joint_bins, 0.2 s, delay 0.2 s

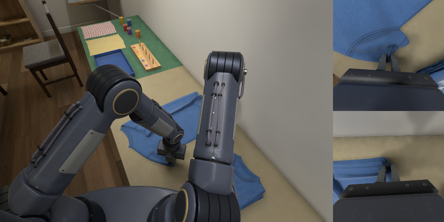R joints 4 62 -27 76 -6 31 51, 558 -388 796, 8 -16 -98, -89 -46 0, 13. L joints -54 75 -10 92 -6 29 41, 338 -143 795, 0 -1 -100, -26 -97 1, 13. Torso joints 566. Base. Camera -39 -123 1559, 66 0 -75, -3 -100 -2

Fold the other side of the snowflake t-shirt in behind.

128 128 128 128 128 128 128 30 128 128 128 128 128 128 128 28 128 128 128 128
